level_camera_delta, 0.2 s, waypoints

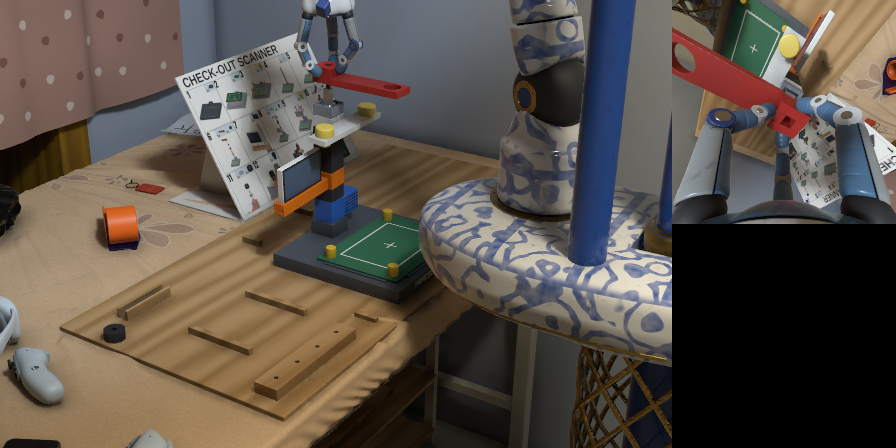R -12 487 1694, 3 100 -4, -83 4 56, 31, tips 0 -18 144, 23 11 146, -24 11 146. Base. Camera 829, 0 42 91, 100 1 0

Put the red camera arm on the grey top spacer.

R500505500500500500485t500512494i470490483m530491485 B500500500
